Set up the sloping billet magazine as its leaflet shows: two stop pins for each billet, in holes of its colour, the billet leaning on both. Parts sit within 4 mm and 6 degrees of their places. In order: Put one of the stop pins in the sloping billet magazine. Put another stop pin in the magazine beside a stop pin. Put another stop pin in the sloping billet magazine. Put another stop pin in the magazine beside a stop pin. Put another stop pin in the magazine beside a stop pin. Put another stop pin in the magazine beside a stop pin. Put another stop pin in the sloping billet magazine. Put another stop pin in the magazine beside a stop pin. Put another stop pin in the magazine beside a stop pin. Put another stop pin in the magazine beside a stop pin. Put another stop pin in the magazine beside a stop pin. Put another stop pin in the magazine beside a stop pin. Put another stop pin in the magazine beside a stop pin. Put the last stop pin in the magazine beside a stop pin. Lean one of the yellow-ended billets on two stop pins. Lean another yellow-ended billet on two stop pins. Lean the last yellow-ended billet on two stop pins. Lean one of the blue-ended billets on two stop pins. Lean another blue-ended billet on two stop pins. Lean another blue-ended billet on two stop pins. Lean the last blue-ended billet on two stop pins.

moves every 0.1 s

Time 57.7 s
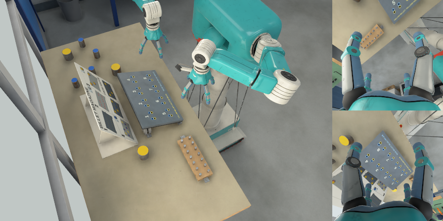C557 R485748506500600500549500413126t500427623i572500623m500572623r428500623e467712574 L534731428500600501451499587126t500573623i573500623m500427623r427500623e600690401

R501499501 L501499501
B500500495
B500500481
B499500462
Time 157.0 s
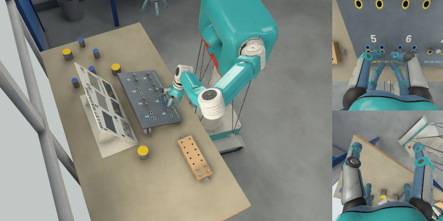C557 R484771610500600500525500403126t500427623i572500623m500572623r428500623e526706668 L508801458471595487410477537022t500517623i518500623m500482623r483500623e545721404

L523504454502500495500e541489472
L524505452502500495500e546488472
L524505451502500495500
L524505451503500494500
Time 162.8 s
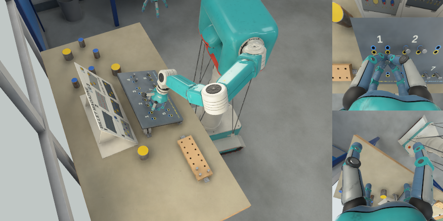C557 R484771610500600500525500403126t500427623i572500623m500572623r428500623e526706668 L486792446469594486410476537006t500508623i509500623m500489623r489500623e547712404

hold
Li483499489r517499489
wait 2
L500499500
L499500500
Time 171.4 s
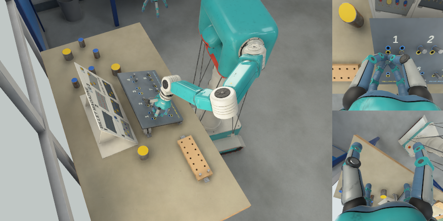C557 R484771610500600500525500403126t500427623i572500623m500572623r428500623e526706668 L490792438468594486411475537006t500509622i509500623m500489623r490500623e554711399

L500500501
hold
Lt500486491i478499485m499524483r524499483
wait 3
Li478499485m499524484r524499483
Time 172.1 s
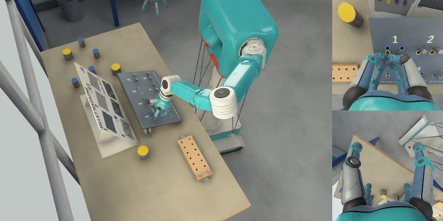C557 R484771610500600500525500403126t500427623i572500623m500572623r428500623e526706668 L490793438468594486411475537006t500509622i509500623m500490623r490500623e554712399

Li478499485m499524484r524499483
Li478499485m499524484r524499483
Li478499485m499524484r524499483
Li478499485m499524484r524499483
Li478499485m499524484r524499483
L501499500500499500500i478499485m499524484r524499483
L500500500i478499485m499524484r524499483
L499503500i478498485m499524484r524499483
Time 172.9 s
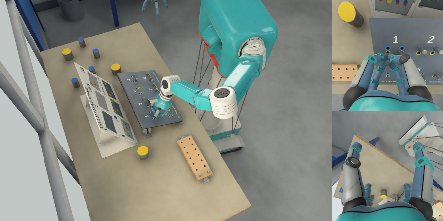C557 R484771610500600500525500403126t500427623i572500623m500572623r428500623e526706668 L490793438468594486410475536006t500509622i509500623m500490623r490500623e554712399

L499504500i478498485m499524484r524498483
L499505499i478498485m499524484r524498483
L499505499i478498485m499524484r524498483
Li478498485m499524484r524498483
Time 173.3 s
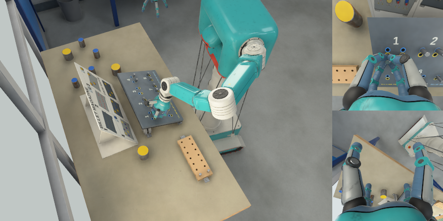C557 R484771610500600500525500403126t500427623i572500623m500572623r428500623e526706668 L489795437468594486410475536006t500509622i509500623m500490623r490500623e553713399

Li478498485m499524483r524498482
Li478498485m499524483r524498482
Li478498485m499524484r524498483
L500499500i478498485m499524484r524498483
L500501500i478498485m499524484r524498483
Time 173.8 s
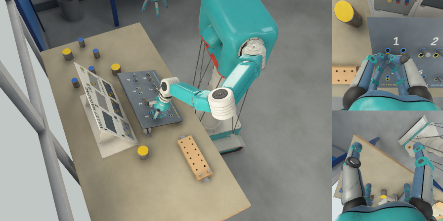C557 R484771610500600500525500403126t500427623i572500623m500572623r428500623e526706668 L489796437468594486410475536006t500509622i509500623m500490623r490500623e553714399

L499503500i478498485m499524484r524498483
L499503500i478498485m499524483r524498483
L500502500t500489494i483498489m499519488r519498488
Lt500496498i494499497m500507497r507499497
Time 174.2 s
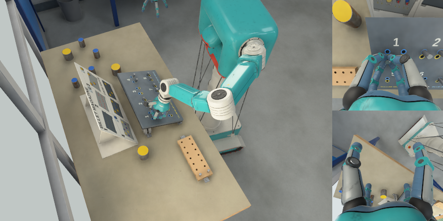C557 R484771610500600500525500403126t500427623i572500623m500572623r428500623e526706668 L489797437468594486410475537006t500509622i509500623m500490623r490500623e552714400

L501499500t500501500i501500500m500499500r499500500
Lt500502500i502500500m500498500r498500500
Lt500503500i503500500m500497500r497500500
Lt500504500i504500500m500496500r496500500
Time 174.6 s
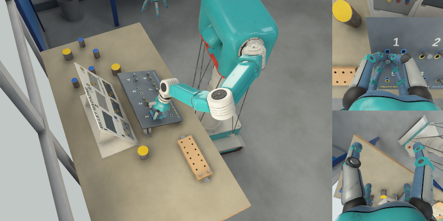C557 R484771610500600500525500403126t500427623i572500623m500572623r428500623e526706668 L489797437468594486410475537011t500512623i512500623m500487623r487500623e552714400

Lt500506500i506500500m500495500r495500500
hold
L502495501
L504488501
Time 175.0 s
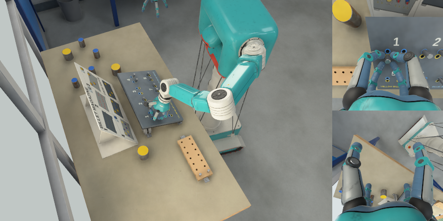C557 R484771610500600500525500403126t500427623i572500623m500572623r428500623e526706668 L489797437469594486410475536021t500517623i517500623m500483623r483500623e552714400

L506485500
L509488498
L514493490500500499500
L520499481500500498500e522493488
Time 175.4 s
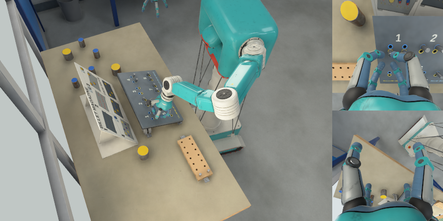C557 R484771611500600500525500403126t500427623i572500623m500572623r428500623e526706668 L493792436469594486410476536022t500518623i518500623m500482623r482500623e557711397

L527504472501500496500e527494487
L531507465502500495500e534496485
L534510463503500495500e539497485
L534510462503500495500
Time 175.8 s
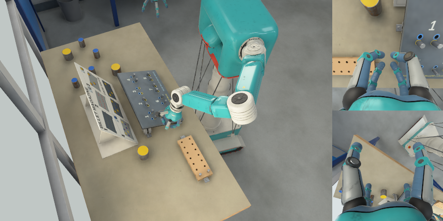C557 R484771610500600500525500403126t500427623i572500623m500572623r428500623e526706668 L506796422475596489409480536022t500518623i518500623m500482623r482500623e571709391

L534509461503500494500
L534508462503500493500
L535508461502500493500
L534507462503501494500
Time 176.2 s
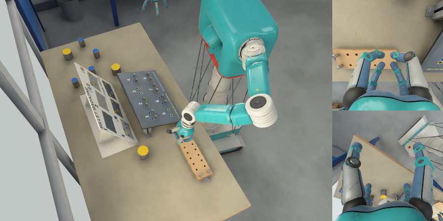C557 R484771610500600500525500403126t500427623i572500623m500572623r428500623e526706668 L521800405484598493407487535022t500518623i518500623m500482623r482500623e587708388

L534507462503501494500
L534506462503500494500
L535505462503500494500
L535505462502500494500
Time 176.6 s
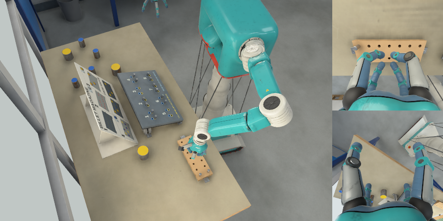C557 R484771610500600500525500403126t500427623i572500623m500572623r428500623e526706668 L537803388493600498407494535022t500518623i518500623m500482623r482500623e599707388

L532505465502500495500
L527506470502500496500
L521507477
L514507486500501499500
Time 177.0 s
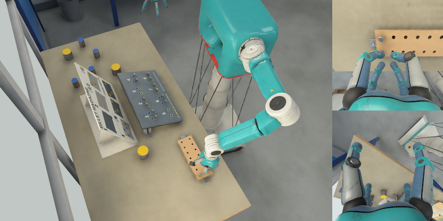C557 R484771610500600500525500403126t500427623i572500623m500572623r428500623e526706668 L549806375498600500406498535022t500518623i518500623m500482623r482500623e604707388

L507505493500501499500
L503504497
L501502499
hold
